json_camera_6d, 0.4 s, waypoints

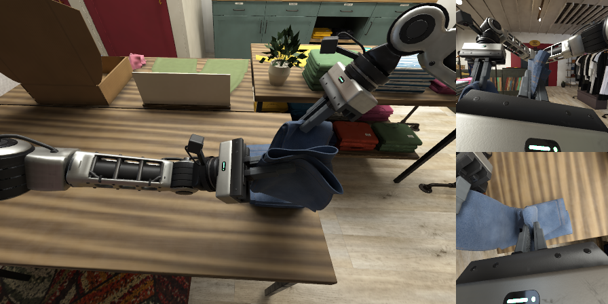R 173 -63 417, -50 56 67, 5 -75 66, 9. L 99 19 313, 91 -17 -39, -5 87 -49, 6. Base. Head 0 49. Camera 1342, 0 -66 -75
{"right": {"position": [0.173, -0.063, 0.417], "rotation": [-0.866, -0.363, -0.344, 0.051, -0.749, 0.661], "gripper": 0.009}, "left": {"position": [0.099, 0.019, 0.313], "rotation": [-0.418, -0.466, -0.780, -0.049, 0.868, -0.493], "gripper": 0.006}, "base": [0.000, 0.000, 0.000], "head": [-0.001, 0.848]}

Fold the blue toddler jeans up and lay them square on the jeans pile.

{"right": {"position": [0.173, -0.061, 0.420], "rotation": [-0.866, -0.363, -0.344, 0.051, -0.749, 0.661], "gripper": 0.006}, "left": {"position": [0.099, 0.022, 0.316], "rotation": [-0.419, -0.467, -0.778, -0.048, 0.868, -0.495], "gripper": 0.005}, "base": [0.000, 0.000, 0.000], "head": [0.001, 0.848]}
